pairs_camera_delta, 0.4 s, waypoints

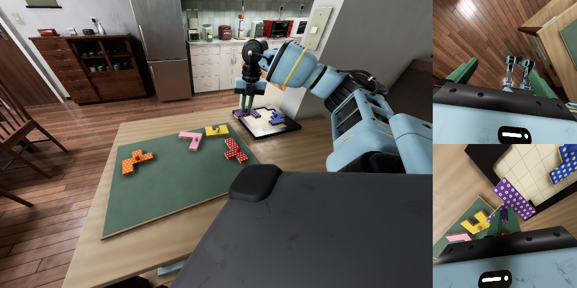R 124 -146 607, -1 76 65, 99 10 -9, 14. L -313 188 -53, 0 74 67, 57 -55 61, 110. Base. Head -55 42. Camera 392, 0 -74 -67

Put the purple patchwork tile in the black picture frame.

R: position x=+45 y=-43 z=+65 rotation rx=+0.8 ry=+4.2 rz=+3.5 grip=-14 | L: position x=+0 y=+0 z=+0 | base forward=+0 left=+0 turn_left=+0.0
